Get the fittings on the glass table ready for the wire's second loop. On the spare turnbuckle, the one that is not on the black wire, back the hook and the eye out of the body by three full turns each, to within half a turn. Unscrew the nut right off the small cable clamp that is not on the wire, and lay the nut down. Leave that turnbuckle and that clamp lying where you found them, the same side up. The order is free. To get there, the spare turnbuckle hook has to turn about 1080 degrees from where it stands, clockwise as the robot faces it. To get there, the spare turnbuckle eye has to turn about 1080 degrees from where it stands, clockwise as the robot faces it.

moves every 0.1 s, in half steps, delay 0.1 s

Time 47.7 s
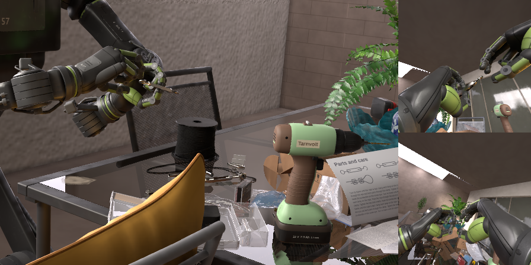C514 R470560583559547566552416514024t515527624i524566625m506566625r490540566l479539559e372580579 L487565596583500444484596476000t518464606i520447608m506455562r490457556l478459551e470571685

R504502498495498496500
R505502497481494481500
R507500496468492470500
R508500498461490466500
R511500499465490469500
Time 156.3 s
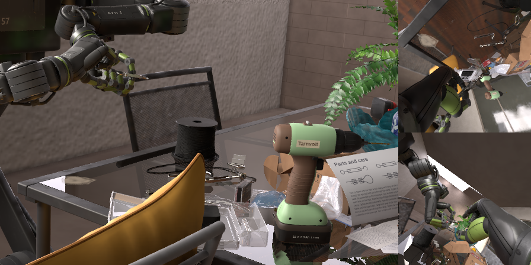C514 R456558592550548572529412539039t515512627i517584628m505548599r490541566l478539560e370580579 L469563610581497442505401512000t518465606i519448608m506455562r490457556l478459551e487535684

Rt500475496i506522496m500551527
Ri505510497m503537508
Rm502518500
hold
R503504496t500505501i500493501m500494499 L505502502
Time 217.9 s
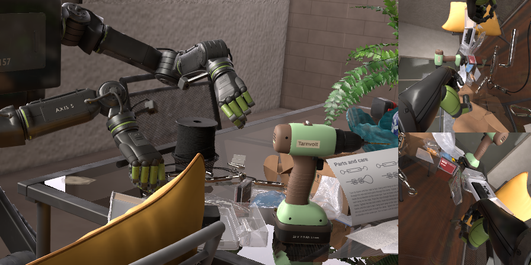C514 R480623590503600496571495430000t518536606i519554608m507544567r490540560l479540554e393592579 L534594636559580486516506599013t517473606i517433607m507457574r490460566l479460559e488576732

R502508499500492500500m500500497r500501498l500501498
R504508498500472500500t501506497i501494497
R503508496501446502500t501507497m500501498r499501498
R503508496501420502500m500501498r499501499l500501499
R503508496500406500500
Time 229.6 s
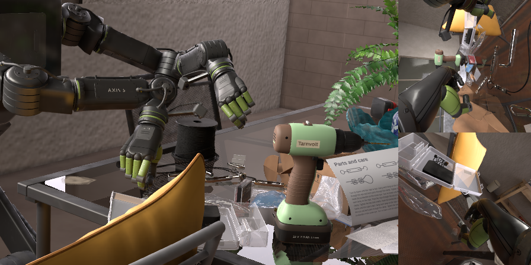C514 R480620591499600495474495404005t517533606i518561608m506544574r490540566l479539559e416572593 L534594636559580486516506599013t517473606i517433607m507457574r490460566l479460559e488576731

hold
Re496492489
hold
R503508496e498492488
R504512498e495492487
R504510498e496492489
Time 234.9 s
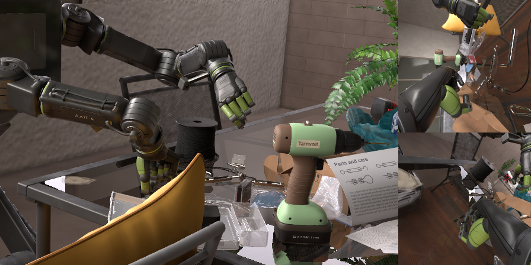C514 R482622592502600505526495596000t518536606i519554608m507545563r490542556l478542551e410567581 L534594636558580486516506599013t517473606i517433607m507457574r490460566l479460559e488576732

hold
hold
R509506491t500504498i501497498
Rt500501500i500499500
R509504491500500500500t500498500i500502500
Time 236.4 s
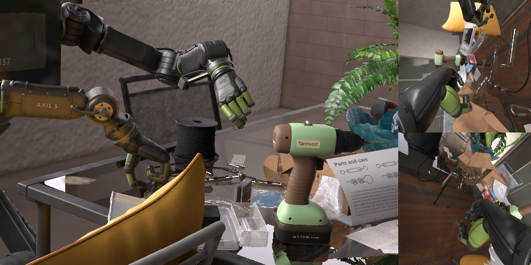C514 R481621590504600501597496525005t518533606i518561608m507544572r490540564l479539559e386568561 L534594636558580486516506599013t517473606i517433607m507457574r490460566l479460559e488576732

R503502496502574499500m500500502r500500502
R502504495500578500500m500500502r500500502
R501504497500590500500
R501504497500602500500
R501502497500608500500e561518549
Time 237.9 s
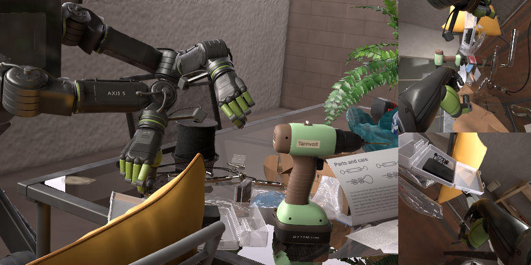C514 R480622590499600495474495404005t518533606i518561608m507544575r490540566l479539559e416573593 L534594636559580486516506599013t517473606i517433607m507457574r490460566l479460559e488576731

hold
R504504503t500505500i501495500
hold
R504506500i501495500
Ri501495500
Ri500495500
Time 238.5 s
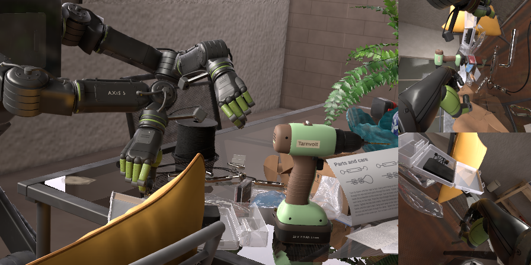C514 R480623591499600495474495404000t518537606i519556608m507544575r490540566l479539559e416573594 L534594636559580486516506599013t517473606i517433607m507457574r490460566l479460559e488576731

Rt500497500i500499499
Rt500500498i500498497m500500498r500500498l500501499
Rt500502498m500500497r500500497l500500498e496494489
R504506498t500503499i500496499m500500497l501500497
R504506498500496500500m500500497r500500497l501500497e496490484
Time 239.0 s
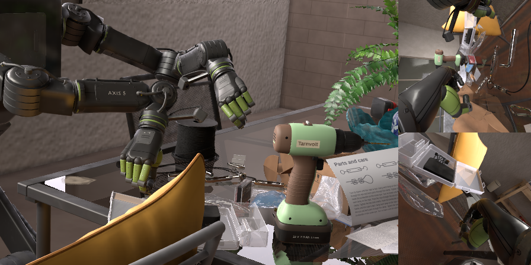C514 R480623591499600495474495404000t518536605i519554607m507544572r490540564l479539558e416572593 L534594636559580486516506599013t517473606i517433607m507457574r490460566l479460559e488576731

R504508498501478502500t501503499i501496499m500500497r500500497e488482466
R503508496501458502500t501504498i501496498m500500497l500501498e476480447
R502508495500434500500t501506498i501495498m500500497r500500497l500501498
R502508495500416500500i501495497m500500497l500501498
R502508495501402502500
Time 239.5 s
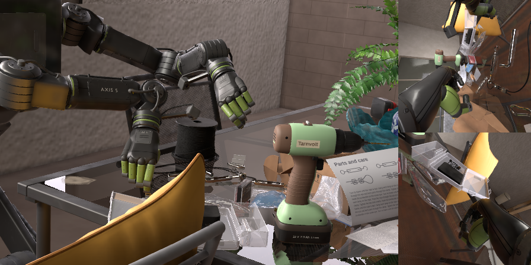C514 R480623591501600494512494401000t518536606i519553607m507544568r490540560l479540554e409568580 L534594636558580486516506599013t517473606i517433607m507457574r490460566l479460559e488576731

R502508495501392502500m500500497r500501498l500501498
R503508496501386502500
R504508498500386500500e419476430
R504506498502394499500m500501498r500501498l500501499e432472446
R502506499502406499500
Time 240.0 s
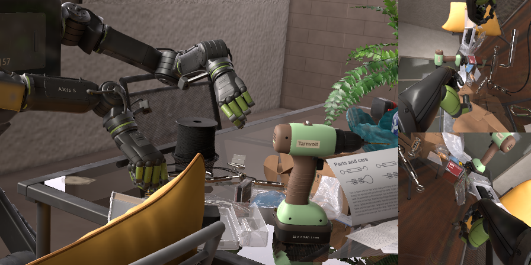C514 R481623590504600497590495456000t518536606i520554607m507544564r490541558l478541552e391563563 L534594636559580486516506599013t517473606i517433607m507457574r490460566l479460559e488576731

R504508498500416500500
R504506495500426500500r499502499
R504506495502434499500
R504506495502440499500
R506506494500440500500
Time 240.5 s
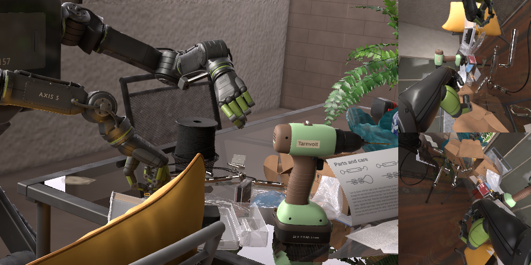C514 R482623591504600501597496525000t518536606i520554607m507545563r490543556l478542551e388560560 L534594636559580486516506599013t517473606i517433607m507457574r490460566l479460559e488576732

R506506494500436500500
R507506496499436498500e514540517
R506506499499434498500e522546527
R505506497500430500500e539532538
R507508496498428501500
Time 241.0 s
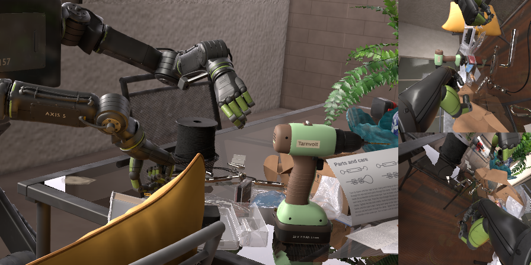C514 R482623591504600504565495576000t518536606i520554607m507545563r490543556l478542551e397570569 L534594636559580486516506599013t517473606i517433607m507457574r490460566l479460559e488576732

R511508494498426501500
R511508494498446501500
hold
hold
hold
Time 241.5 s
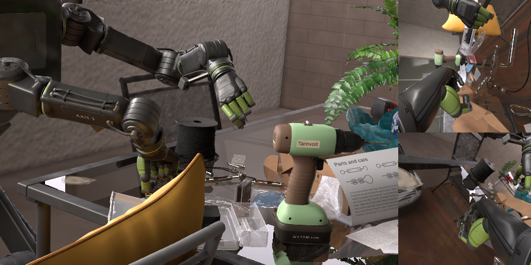C514 R482623592502600505526495596000t518536606i520554607m507545563r490543556l478542551e410567581 L534594636558580486516506599013t517473606i517433607m507457574r490460566l479460559e488576732

hold
R509506491t500504498i500496498
R509504491t500501500i500499500
Rt500498500i500502500
R509502491500504500500t500496500i500504500
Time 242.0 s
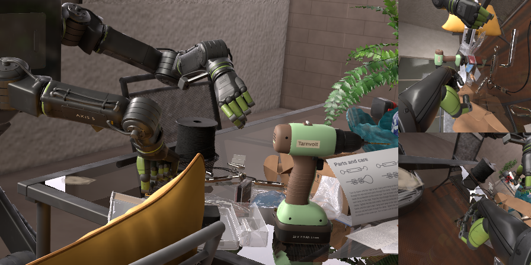C514 R482622592502600504527495596000t518536606i519554608m507545563r490543556l478542551e410567581 L534594636558580486516506599013t517473606i517433607m507457574r490460566l479460559e488576732

R505498493500530500500t500495500
R502494495501560502500t500498500i499505500m500499505r500499502l500500502
R499494494503576501500m500498507r500498506l501498505
R500496496502580499500i499503500m500498508r500499504l500499503e409496429
R501500497502578499500m499500506r501497504l501498505
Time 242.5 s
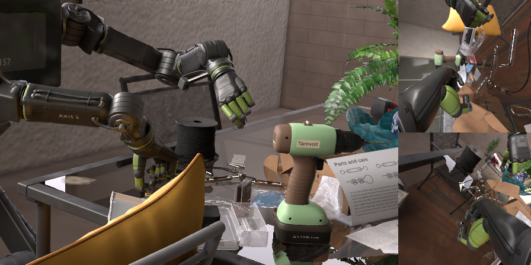C514 R482621591502600503566496575004t518533606i518560607m507543568r490541560l478541554e393570566 L534594636559580486516506599013t517473606i517433607m507457574r490460566l479460559e488576732

R501502497502574499500m499501504r500498504
R501502497502572499500m500500502e454488470
R501502497502570499500m500500502r500500502l500500502
R499504498502572499500m500500501r500500502
R501504497502574499500r500501502
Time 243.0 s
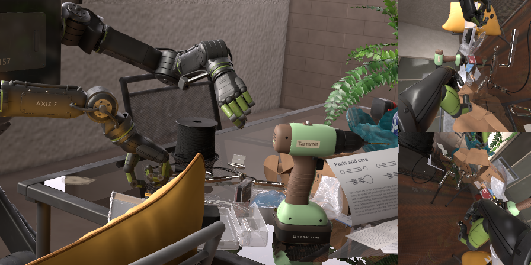C514 R481620590504600500599496516004t518533606i518561608m506543574r490539564l479539559e386569561 L534594636559580486516506599013t517473606i517433607m507457574r490460566l479460559e488576732

R503504496502578499500
R503502496500590500500
R501504497500604500500
R501502497500610500500e564516551
R499504498499610503500
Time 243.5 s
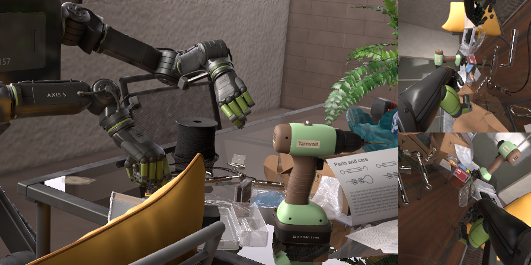C514 R481620590505600498578495437004t518533606i518561608m506543574r490540566l478539559e395575570 L534594636559580486516506599013t517473606i517433607m507457574r490460566l479460559e488576732

R502504499499610503500
R500508500501610502500e573508583
R499510503499606503500e568494584
R499512503500594504500e563474573
R501512502499556503500e535474540
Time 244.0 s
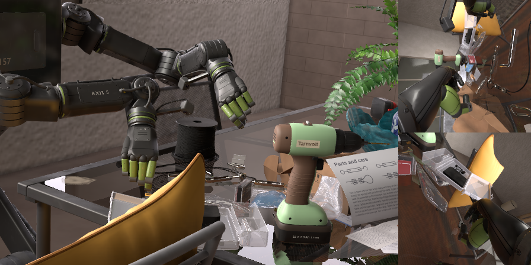C514 R480621591500600495490495401004t518533606i518561608m506543574r490540566l478539559e414574592 L534594636559580486516506599013t517473606i517433607m507457574r490460566l479460559e488576731

R502512499e507486505
hold
R504506498503500501500
hold
hold
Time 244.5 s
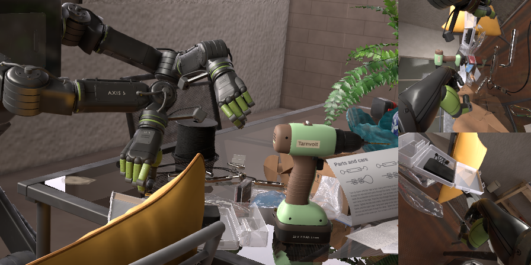C514 R480622591499600495474495404004t518533606i518561608m506543574r490540566l478539559e416572593 L534594636559580486516506599013t517473606i517433607m507457574r490460566l479460559e488576731

Rt500504500i501495500
hold
hold
Ri500495500
Rt500501501i500495500
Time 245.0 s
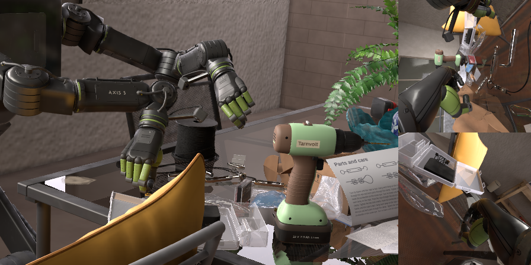C514 R480622591499600495474495403000t518537606i519557608m506543574r490540566l478539559e416572593 L534594636559580486516506599013t517473606i517433607m507457574r490460566l479460559e488576731

Ri500495500
Rt500499500i500499499
Rt500502497i501497497m500500498r500500498l501500499e497496490
R505508497m500500497r500500497l501500497
R505508497500498500500t501504498i501496498m500500497e497490486
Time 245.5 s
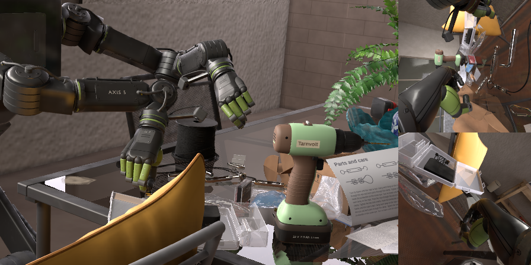C514 R480622591499600495474495403000t518536606i519554607m506543573r490540565l479539559e417572593 L534594636559580486516506599013t517473606i517433607m507457574r490460566l479460559e488576731

R504508498500480500500t501505499m500500497r500500497e488480466
R504506498500458500500i501495499m500500497r500500497l500500498e472480445
R502508495501434502500t501506498i501494498m500500497l500500498
R502508495501414502500t500506497m500500497r500500497l500500498
R502508495501402502500i500494497m500500497l500501498
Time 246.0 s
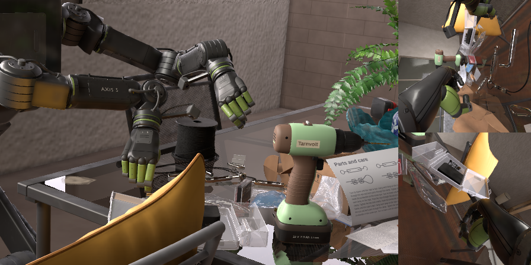C514 R481622591501600495512495401000t518536606i520554608m506543568r490540561l479540555e409568580 L534594636559580486516506599013t517473606i517433607m507457574r490460566l479460559e488576731

R503508496501394502500m500500497r500501497l501501498
R503508496500388500500
R504508498500386500500m500501498r500501498l500501498e418472429
R504508498502394499500e431468444
R504508498502404499500
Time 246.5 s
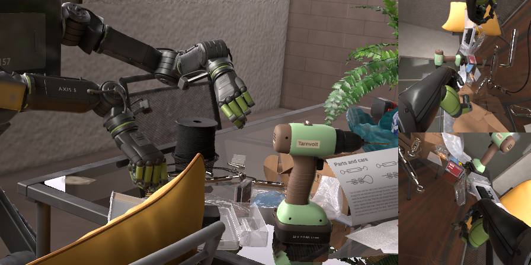C514 R481622590504600497590495456000t518536606i519554608m506544564r490541557l479541552e392563563 L534594636559580486516506599013t517473606i517433607m507457574r490460566l479460559e488576731

R503508496500414500500t501506497m500501499r500501499
R503508496500428500500
R504508495500438500500
R506506494500442500500r499501499
R506506494500440500500
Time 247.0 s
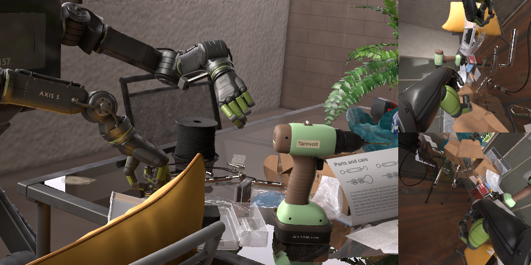C514 R482623591504600500597496524000t518536606i519554608m506545563r490542556l478541551e389559561 L534594636559580486516506599013t517473606i517433607m507457574r490460566l479460559e488576732

R506506494500438500500
R506506494500436500500e509540516
R505506497500434500500e520550528
R505506497500430500500e534538538
R507508496500426500500
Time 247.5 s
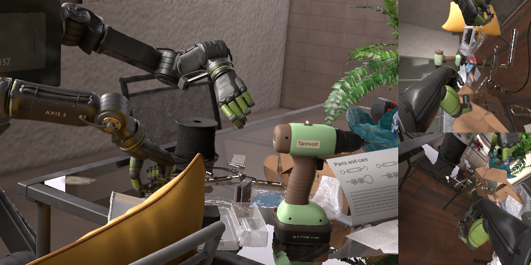C514 R482622591503600503567495574000t518536606i519553608m506545563r490542556l478542551e397570569 L534594636559580486516506599013t517473606i517433607m507457574r490460566l479460559e488576732

R511510494498426501500
R511508494498444501500
R509508495500474500500
hold
hold
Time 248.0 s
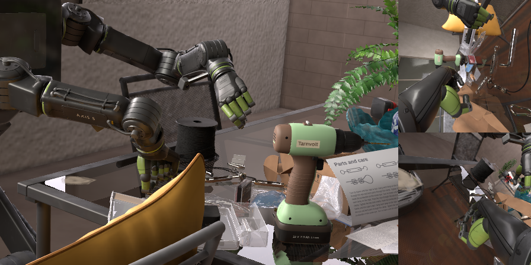C514 R482622592502600505526495596000t518536606i519553608m506545563r490542556l478542551e410567582 L534594636558580486516506599013t517473606i517433607m507457574r490460566l479460559e488576732

R509506491i501495497r500501500
Rt500503499i500498499
R510504493t500499500i500501500r500499500
R510502493500504500500t500497500i500503500r500499500
R505498493500530500500t500495500i499505500
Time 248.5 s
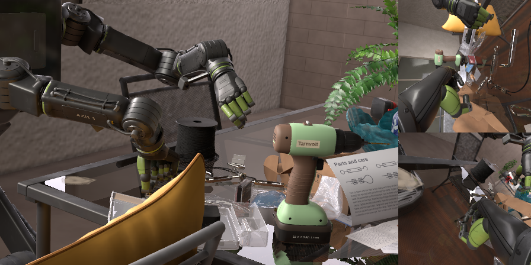C514 R482622592502600505527495596000t518536606i519554608m506545563r490542556l478542551e410567581 L534594636558580486516506599013t517473606i517433607m507457574r490460566l479460559e488576732

R502494492501558502500t500497500i499506500m500500502r500499502l500499502
R499494494503572501500t500499500m500498507r500499506l500499503e401510415
R500498496502578499500i500503500m500498508l501497504
R500500496502580499500i500501500m500499507l501499505
R501502497502576499500m500499503r500500502
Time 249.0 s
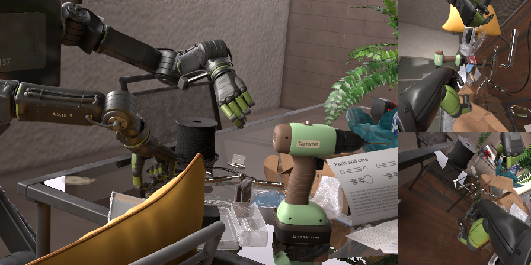C514 R482621591503600502576496565004t518533606i518561608m506543570r490541562l479539555e391569564 L534594636559580486516506599013t517473606i517433607m507457574r490460566l479460559e488576732

R502502499502570499500m500500502r500500502l500500503
R500504500502568499500m500500502r500500502e469492481
R499504498502572499500r500500502l500500502
R501502497502574499500r500500502
R502502495500578500500m500501501
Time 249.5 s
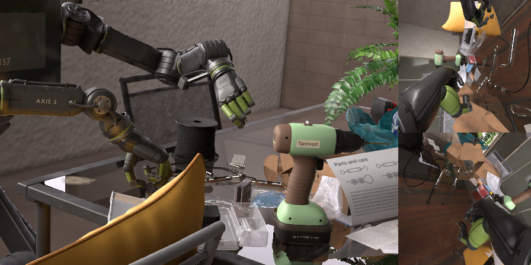C514 R481621591505600500600495504004t518533606i518561608m506543574r490541565l478539559e386569562 L534594636559580486516506599013t517473606i517433607m507457574r490460566l479460559e488576732

R502504495500590500500
R503504496500602500500e546516534
R502504499500608500500
R501502497501610502500
R500504500501612502500
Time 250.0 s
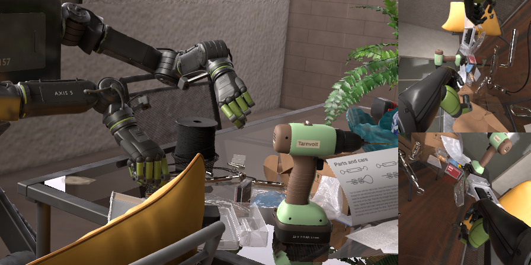C514 R481620591504600497565495425004t518533606i518561608m506544574r490541566l478539560e399575573 L534594636559580486516506599013t517473606i517433607m507457574r490460566l479460559e488576732

R500506500499610503500e575506584
R501510502499606503500e572494586
R501512502500596504500e564474576
R501514502500560504500e537472543
R502512499500522500500e512486509
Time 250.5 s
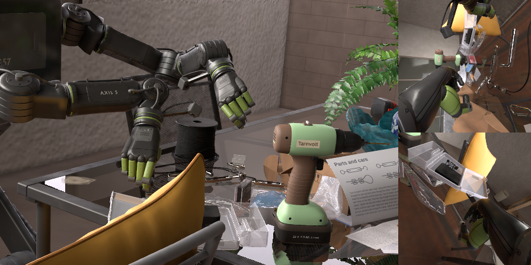C514 R480621591499600495478495403004t518533606i518561608m506544574r490541566l478539560e416573594 L534594636558580486516506599013t517473606i517433607m507457574r490460566l479460559e488576731

R501510497500504500500e495496491
hold
hold
hold
Rt500504501i501495500
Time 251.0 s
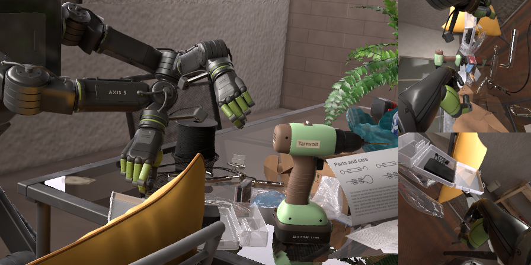C514 R480622591499600495474495404004t518533606i518561608m506544574r490541566l478539560e417572594 L534594636559580486516506599013t517473606i517433607m507457574r490460566l479460559e488576731

hold
R504504500t500504500i501495500
Ri500495500
Ri500495500
Rt500498499i500499499
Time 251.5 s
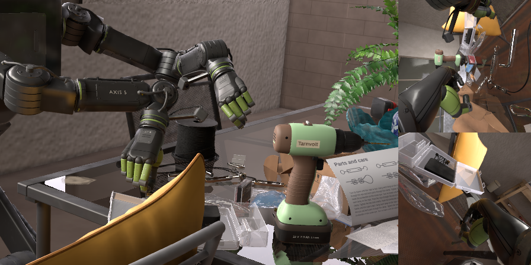C514 R480622591499600495474495404000t518537606i519555608m506544574r490541566l478539560e417572594 L534594636558580486516506599013t517473606i517433607m507457574r490460566l479460559e488576731

Rt500501499i500498498m500500499r500500499l501500499
Rt500502498m500500497r500500497l501500497
Rt500503499i500496499
Rm500500497r500500497
Rt501504498i501496498m500500497r500500497l500500498
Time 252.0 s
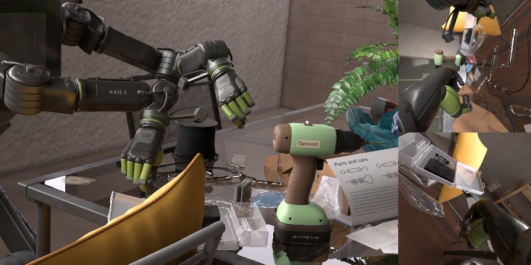C514 R480622591499600495474495404000t518536606i519553608m507544572r490541563l479539557e417572594 L534594636559580486516506599013t517473606i517433607m507457574r490460566l479460559e488576731

Rt501505498i501495498m500500497l500500498
Rt501506497i501494497m500500497r500500497l500500498
Rt500507497m500500497r500501497l501501498
Re496494489
R504508498m500500497r500501498l500501498
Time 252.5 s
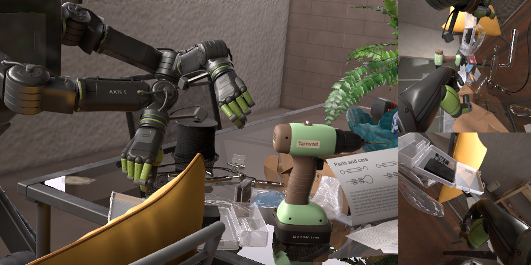C514 R480622591499600495474495404000t517536606i519553608m507544567r490541559l479540554e417571594 L534594636559580486516506599013t517473606i517433607m507457574r490460566l479460559e488576731

R504510498500498500500e494492485
R503508496500480500500t501507497m500500497r500501498l500501498e488482466
R503508496501456502500e474480444
R502508495501432502500e458484427
R502508495501416502500e443484417
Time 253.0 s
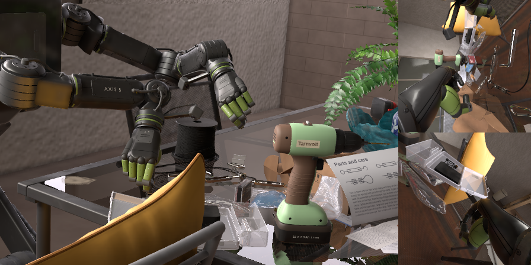C514 R481622591500600494504494400000t517536606i519553608m507544563r490542556l479541552e413568585 L534594636558580486516506599013t517473606i517433607m507457574r490460566l479460559e488576731

R502508495501402502500m500501499r499501499l500500499e430488413
R503508496501394502500
R503508496501386502500
R504508498502384499500e418474429
R504508498502394499500e432474446
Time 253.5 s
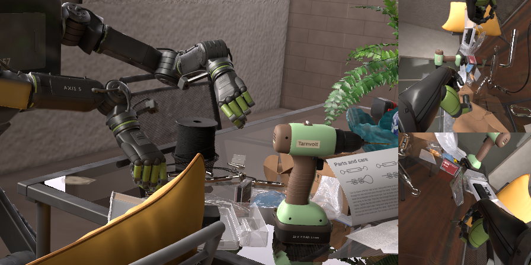C514 R481622590504600497585495448000t517536606i519553608m507545562r490543556l478541551e394564565 L534594636559580486516506599013t517473606i517433607m507457574r490460566l479460559e488576731

R502508499500406500500e447472461
R501508497500416500500e465470473
R503508496502428499500
R504508495502436499500
R505508493500440500500
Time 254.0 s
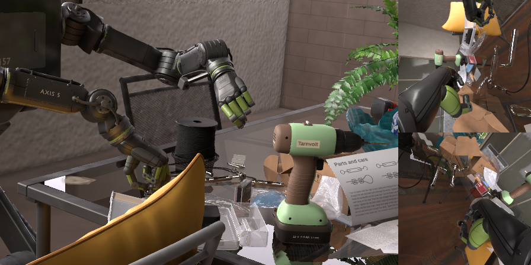C514 R482622591505600501598495519000t517536606i519553608m507545562r490543556l478541551e389558560 L534594636559580486516506599013t517473606i517433607m507457574r490460566l479460559e488576732

R505508493500442500500
R504506495500440500500
R505506497500436500500e509544516
R507506496500434500500e517552527
R507506496500432500500e534542538
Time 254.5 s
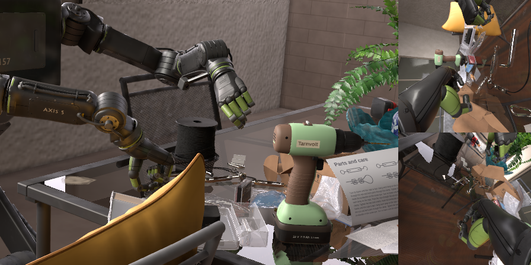C514 R482622591503600503572495570000t517536606i519553608m507545562r490543556l478541551e394568566 L534594636559580486516506599013t517473606i517433607m507457574r490460566l479460559e488576732

R507508496498428501500e551516547
R511510494498426501500
R511508494497442499500
R509508495500470500500
hold
